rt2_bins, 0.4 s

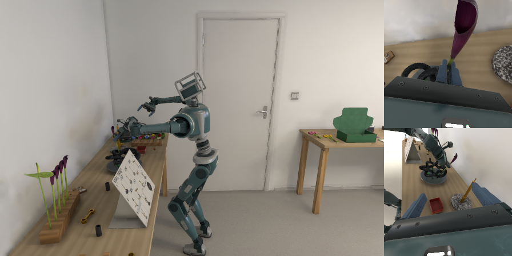R 562 -183 329, 11 93 -34, 93 3 37, 110. L 613 218 189, 61 38 -70, 16 -92 -36, 7. Base. Camera -555 1850 837, 30 -91 -28, -95 -31 0

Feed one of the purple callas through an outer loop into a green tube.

0 128 128 128 128 128 128 0 127 128 128 128 129 128 181 128 128 128
